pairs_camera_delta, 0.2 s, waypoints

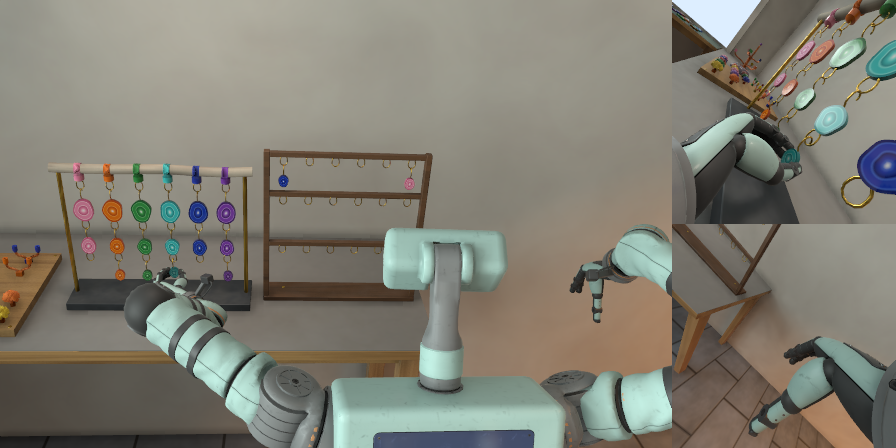R 491 154 1230, -6 88 46, -8 -47 88, 81, tips 13 -10 103, 18 89 104, 3 90 105. L -391 117 1508, -7 -47 88, 100 1 9, 16, tips 13 -24 104, 18 -52 105, 3 -53 105. Base. Camera 1707, 6 -88 -47

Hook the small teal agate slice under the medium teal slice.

R: position x=+0 y=+0 z=+0 rotation rx=+0.0 ry=+0.0 rz=+0.1 | L: position x=+0 y=+6 z=+3 rotation rx=-0.1 ry=+0.0 rz=+0.0 grip=-15 thumb thumb_x=+2 thumb_y=-10 thumb_z=-2 index index_x=-1 index_y=+9 index_z=-2 middle middle_x=+0 middle_y=+2 middle_z=+0
